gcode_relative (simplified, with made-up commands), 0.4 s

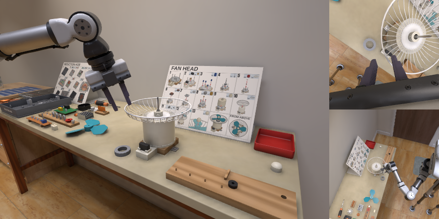R 680 76 987, 31 -8 -95, 76 -57 30, 33. Base. Camera 314 -320 1140, 79 52 -32, 54 -84 -3

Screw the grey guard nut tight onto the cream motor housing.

G91 G1 X-2.9 Y8.8 Z2.5 A7.2 B-1.3 C-14.3 S39.2
